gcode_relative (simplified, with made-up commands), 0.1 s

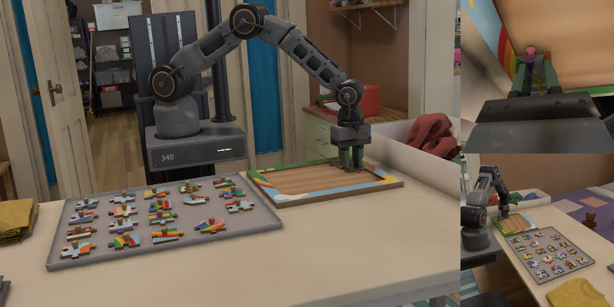R 380 443 32, 0 -1 -100, 6 -100 1, 27. Base. Camera 1554 -86 424, -95 16 -26, 19 98 -9

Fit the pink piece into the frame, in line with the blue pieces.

G91 G1 X6.7 Y-11.8 Z9.5
